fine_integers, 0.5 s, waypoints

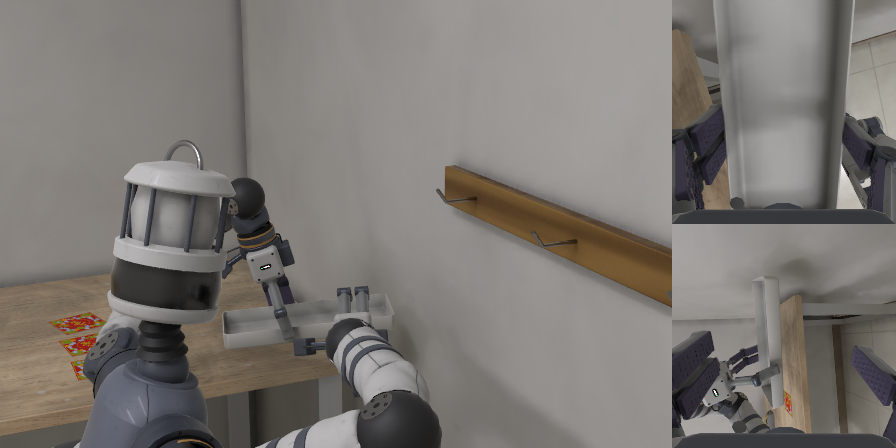R 357 47 1085, 41 84 -35, -8 -35 -93, 120. L 321 273 1046, 28 -2 -96, -27 -96 -5, 99. Camera -219 -1277 1667, 37 89 -27, 92 -38 -1
35704,4688,108535,-19160,3555,-3521,11995,32069,27289,104614,-30647,4330,-4390,9943

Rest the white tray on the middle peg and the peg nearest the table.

35473,7521,110671,-15689,4005,-4050,12000,33122,18731,110742,-30709,7875,-3442,9598
